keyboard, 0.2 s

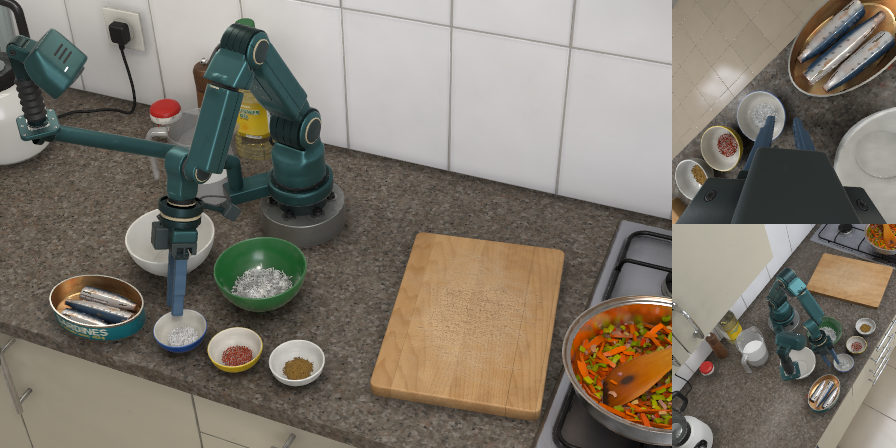R -315 1184 1258, -16 93 -32, -35 25 90, 26. Camera 2128, -3 64 77, 100 5 0

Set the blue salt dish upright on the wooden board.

> a1 f6 s2
